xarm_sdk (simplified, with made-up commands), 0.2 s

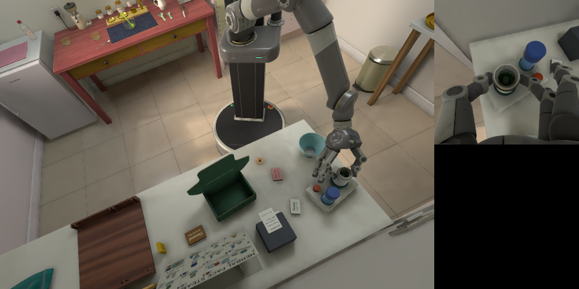R 664 462 113, 68 17 -71, 25 -97 0, 47, tips 0 -37 175, 30 95 176, 0 33 178, -30 95 176. Base. Camera 1082 171 951, -50 -23 -84, -19 97 -15
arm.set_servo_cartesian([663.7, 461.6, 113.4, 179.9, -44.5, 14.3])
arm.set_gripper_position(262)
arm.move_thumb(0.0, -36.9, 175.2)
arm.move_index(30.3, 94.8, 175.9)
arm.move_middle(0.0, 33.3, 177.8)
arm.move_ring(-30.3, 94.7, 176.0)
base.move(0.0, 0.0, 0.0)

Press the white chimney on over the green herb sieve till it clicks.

arm.set_servo_cartesian([663.7, 461.8, 109.2, 179.9, -44.5, 14.3])
arm.set_gripper_position(177)
arm.move_thumb(0.0, -18.3, 170.2)
arm.move_index(30.3, 95.3, 175.8)
arm.move_middle(0.0, 4.8, 168.7)
arm.move_ring(-30.3, 94.8, 175.9)
